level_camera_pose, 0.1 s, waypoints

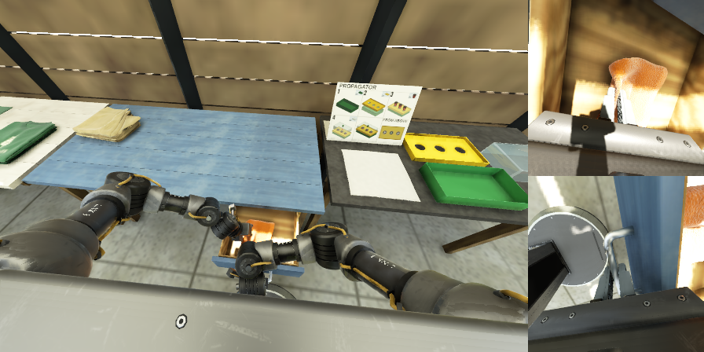R -29 803 103, 2 98 18, 11 -18 98, 12. L -76 790 290, 30 93 22, 95 -28 -12, 7. Base. Head 5 52. Camera 1510, 0 79 61, 100 0 0
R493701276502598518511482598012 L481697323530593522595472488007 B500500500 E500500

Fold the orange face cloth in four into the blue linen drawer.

R492701275502598518512482598000 L480701323520595523598483488004 B499500500 E501498
